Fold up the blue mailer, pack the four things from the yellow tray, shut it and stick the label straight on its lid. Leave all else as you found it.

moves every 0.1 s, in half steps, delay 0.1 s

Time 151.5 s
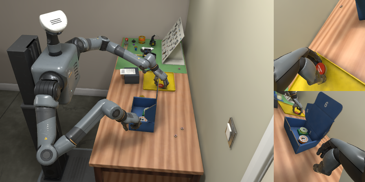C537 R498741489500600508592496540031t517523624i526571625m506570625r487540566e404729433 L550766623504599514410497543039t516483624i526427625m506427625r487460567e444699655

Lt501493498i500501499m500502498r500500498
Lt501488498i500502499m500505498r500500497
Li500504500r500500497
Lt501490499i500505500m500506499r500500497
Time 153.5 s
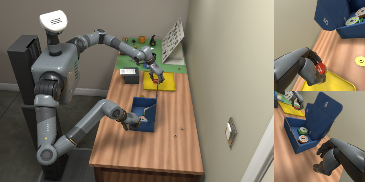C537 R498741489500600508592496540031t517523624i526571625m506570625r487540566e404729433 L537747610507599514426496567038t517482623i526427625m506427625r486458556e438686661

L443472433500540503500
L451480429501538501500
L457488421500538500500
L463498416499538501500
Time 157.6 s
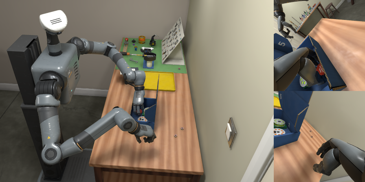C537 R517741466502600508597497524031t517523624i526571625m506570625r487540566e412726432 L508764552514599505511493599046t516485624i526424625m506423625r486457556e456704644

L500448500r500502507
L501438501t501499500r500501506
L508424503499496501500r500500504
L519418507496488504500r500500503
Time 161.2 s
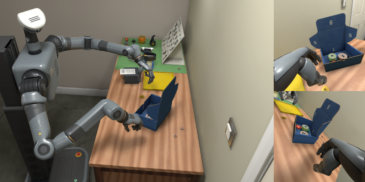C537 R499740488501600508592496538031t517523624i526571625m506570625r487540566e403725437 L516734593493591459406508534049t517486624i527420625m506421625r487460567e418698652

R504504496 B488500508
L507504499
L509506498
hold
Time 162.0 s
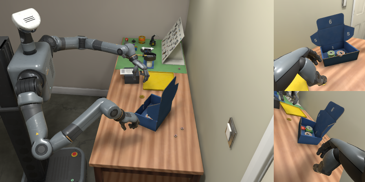C537 R496740490500600508592496540031t517523624i526571625m506570625r487540566e399725438 L510735595494591459405507532049t517486624i527420625m506421625r487460567e407698653

hold
hold
R501512523511512498500 L525520486t500497500i500503500m500503500
R507528544521524497500 L553542475500500497500t500495500i500505500m500506500
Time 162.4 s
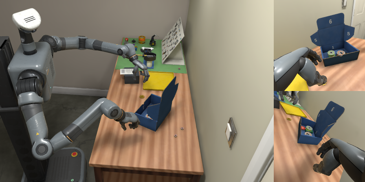C537 R496741491501600509592496539031t517523624i526571625m506570625r487540566e399725438 L511735595494591459405507531049t517486624i527420625m506421625r487460567e407698653

R512536553526528496500 L564556478502502493500
R512534553524530494500 L563556490504504486500t500495500i500505500m500506500
R507532553524530494500 L558556502503506479500t500496500i500505500
R504532553524528494500 L553554509503506473500t500496500
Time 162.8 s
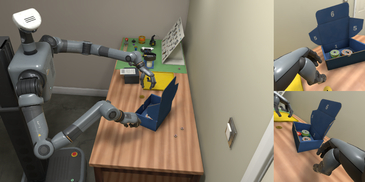C537 R499749504509595529598487513031t517523624i526571625m506570625r487540566e394737449 L527749592501592460408516535035t517480624i526427625m506429625r487460567e418704640

R507530550523526496500 L549550504503506470500t500497499m500503499
R509530546520524496500 L543542491505506469500t500499500m500500499
R507528542519522497500 L529528472505506469500
R503522537517518495500 L515514460505506472500m500499500
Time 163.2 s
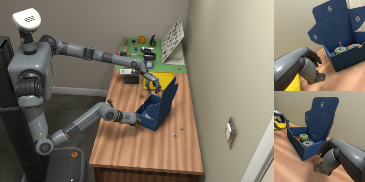C537 R501756515518589541598484493031t517523624i526571625m506570625r487540566e389744462 L536757590519591462415534540032t517478624i526429625m506430624r487460567e421709631

R500512521510512496500 L505504469503504482500
R498504507 Lt500499500
hold
L501500501500500500500
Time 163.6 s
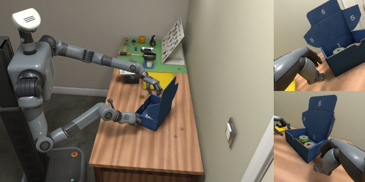C537 R501757518522587544598482487031t517523624i526571625m506570625r487540566e387746466 L537758586526589463419541542032t517477624i526429625m506429624r487460567e420711630

hold
hold
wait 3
R500498500
hold
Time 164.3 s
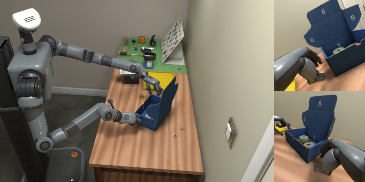C537 R501757518522587544598482487031t517523624i526571625m506570625r487540566e387746466 L537758586526589463419541542031t517477624i526429625m506429624r487460567e421711630

hold
hold
R504500507 L495500491
R509500516 L490500482
R510500520 L488500481
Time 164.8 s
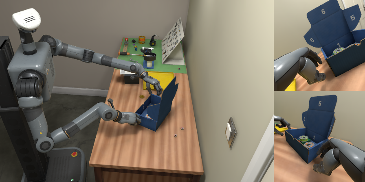C537 R502757519522587544598483487031t517523624i526571625m506570625r487540566e388746467 L537758585526589463419541542031t517477624i526429625m506429624r487460567e420712631

R510500518 L490500482
R506500510 L492500488
R501500504500498500500 L493500495
R497500497500494500500 L482502495500496500500e486502520
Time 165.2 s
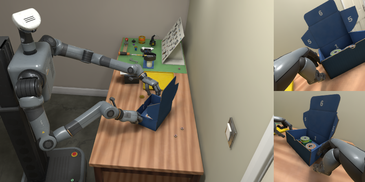C537 R503757521522587544598482487030t517523624i525568624m506570625r487540566e390746469 L535758583526589463419541542031t517477624i526429625m506429624r487460567e419712632

R495500491500488500500i500504500 L469502492500490500500
R492500485501484501500 L457502490500488500500
R491500481501482501500 L450502486500486500500
R490500477500478500500i500505501 L439502482500480500500
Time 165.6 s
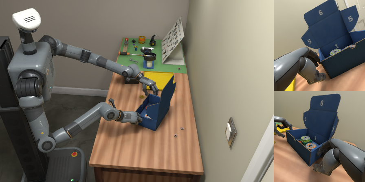C537 R502757519517587546598483495030t517523624i525568624m506570625r487540566e390744462 L528758582529590466416541535032t517477624i526429625m506429624r487460567e410718637

R489500475500474500500 L426502480499476501500i500501500
R489500475501472499500i500506502 L422502478499476501500
R489502475503470500500 L425502478500476500500i500502500
R491502478501470501500i501507502 L428502476500476500500
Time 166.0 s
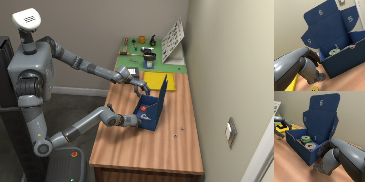C537 R500757513511587548598482511030t517523624i525568624m506570625r487540566e390740453 L516758581534590471411540520032t517477624i526429625m506429624r487460567e397730635

R493500483500474500500 L432502475500476500500
R494500487500478500500 L442502477500480500500
R495500491501480501500i501507501 L453502480500486500500
R495500494501484501500 L461502483499490501500
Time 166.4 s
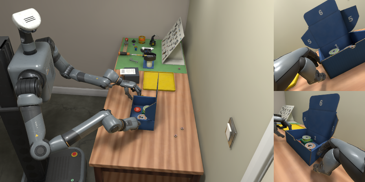C537 R498757508501587549594482530030t517523624i526569625m506570625r487540566e393732443 L500758577540589479409541502031t517477624i526429625m506429624r487460567e379743623

R496500496500486500500 L468502485499492501500i500501499
R498500494i501507500 L481502493500496500500
R498498489 L491500505
R498488480 L497492518
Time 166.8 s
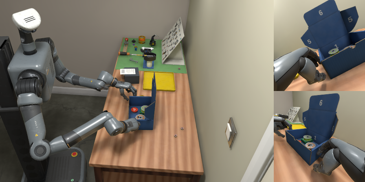C537 R497757506497587549591483537031t517523624i526572625m506570625r487540566e394731441 L495758576541589481409541496031t517477624i526430624m506429624r487460567e375745620

R499478472i500501500 L497480530
R498464467i500495500 L497462532i500499501
R495450467 L496450535
R495444467i500496500 L495444534
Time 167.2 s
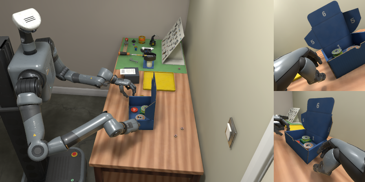C537 R497751500497587549591482537032t517523623i526574625m506570625r487540566e393727437 L495752582541589481409541497031t517477624i526430624m506430624r487460567e375743627

R495448470i500498500 L495448531
R497468481 L497468521
hold
L500500500500498500500
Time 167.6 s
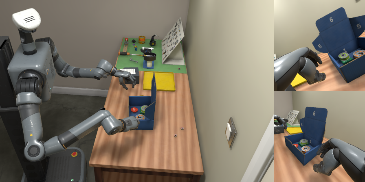C537 R496742495497587549591482537031t517523623i526571625m506570625r487540566e392724434 L494743587541589481409541497031t517477624i526429625m506430624r487460567e376741631

hold
hold
R496500535491510492500 L511492509497506508500t500503500i500498500m500497501
R494500572481520485500 L522484518492512518500t500508500i501492500m500492501
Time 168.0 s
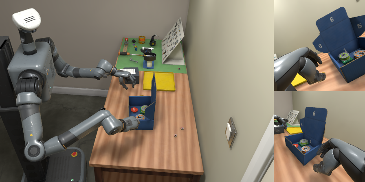C537 R496742494496587549591483537031t517523623i526571625m506570625r487540566e392724434 L494743587541589481409541496031t517477624i526429625m506430624r487460567e375741630

R492496590477524480500 L527480524490516519500t500513500i501487500m500487500
R492494590477524480500 L527482524490516519500t500517500i502484500m500484500
R492496585477524480500 L527482521490514519500t500518500i502483500m500482500
R493498583479524479500 L526480520490514519500t500516500i502482500m500482500
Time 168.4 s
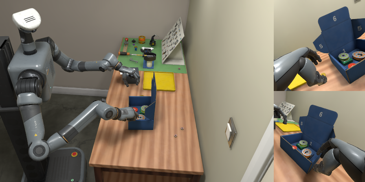C537 R495742511515593534594476525031t517523623i526571625m506570625r487540566e393731441 L498740591526592472404528504056t517489624i527417625m506417625r487460567e385734638

R493498583477524477500 L526482520490514519500t500515499i501489500m500485500
R493498583477522480500 L526482520489514518500t500510499
R495496573480520483500 L530482519490514516500i500496499
R496500559484516485500 L539482517492512515500
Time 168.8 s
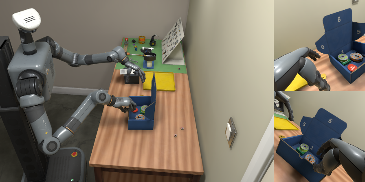C537 R494742529533593514593465513031t517523623i526571625m506570625r487540566e398740458 L504736595509592463402514513093t517509623i528400625m506397625r487460567e395726642

R499520533491510490500 L563488508495508510500
R502540509 L584492498498504504500
R503552497 L579494481
R504554496 L560496463
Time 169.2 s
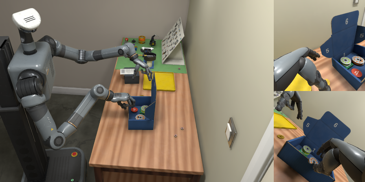C537 R494747537541591504591459508031t517523623i526571625m506570625r487540566e399743466 L519733598498591458402507519096t517510623i529396624m506396625r487460567e413715636

R501546499 L533498450
R501536501e495500494 L508500445
R500532500 L498500464
R499530499 L495500488
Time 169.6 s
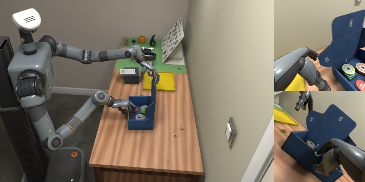C537 R495756537541591504591459508031t517523623i526571625m506570625r487540566e397744466 L525732588499591459402507519096t517510623i529396624m506396625r487460567e418714631

R500528500 L476506506494500502500
R500536500r500500502 L452514513487500503500
R500536500 L442522506483498502500e440540532
L439528495480494502500i500501500
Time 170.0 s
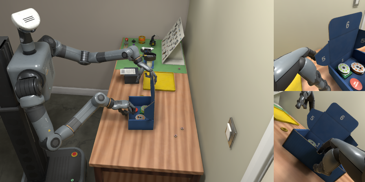C537 R495758536543590503590457509031t517523623i526571625m506570625r487542564e396744465 L517733587498588453402508518096t517510623i529396624m506396625r487460567e409720635

Rr500498503 L440532481474492501500
L445532468473490500500
Rr500497504 L458530449470490497500
L474526432469490495500i499505502
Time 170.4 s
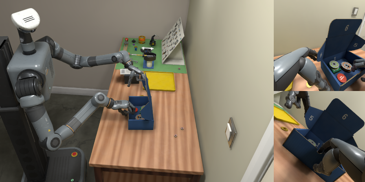C537 R495758536543590502590457509031t517523623i526571625m506570625r487542564e396744465 L505738583502580440401511510096t517510623i529393623m506396625r487460567e397729636

Rr500497504 L500516425471488494500i499506502
L522508425475488496500
L539502436482488500500i499506502
Rr500497504 L551500446487486506500
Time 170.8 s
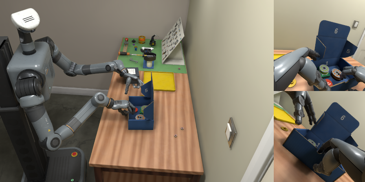C537 R495758536543590502590457509031t517523623i526571625m506570625r487541565e396744465 L503740569513565425401517498096t517510623i529397624m506396625r487460567e391738626

L555500454490484509500
Rr500497504 L552500459491486508500i500500499
L534502472496492504500i500498499
Rr500498504 Li500496499m500499499
